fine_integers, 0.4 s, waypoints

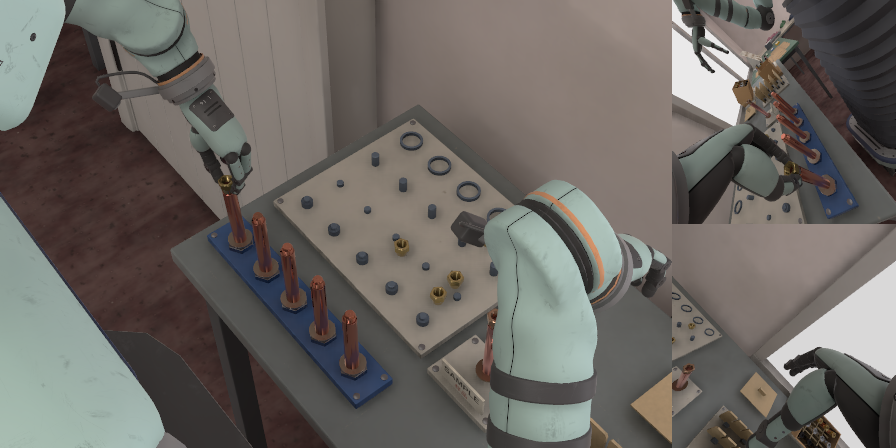R 448 -129 269, 0 0 -100, 100 0 0, 81, tips 13 -10 103, 18 89 104, 3 90 105. L 346 314 115, 0 1 -100, -22 97 1, 6, tips 13 -26 104, 14 -51 105, 6 -38 53. Base. Camera 2 -404 998, 35 52 -78, 80 -60 -4
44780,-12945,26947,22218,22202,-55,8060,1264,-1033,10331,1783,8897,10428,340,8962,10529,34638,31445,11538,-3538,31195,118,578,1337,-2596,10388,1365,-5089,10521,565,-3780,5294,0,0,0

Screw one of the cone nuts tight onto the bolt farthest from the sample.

44886,-12986,26891,22223,22204,-41,8060,1258,-1031,10331,1785,8896,10429,337,8960,10529,34706,31272,11515,9377,29989,49,0,1311,-3439,10158,1437,-4120,10195,563,-3739,5336,-5,-1,1
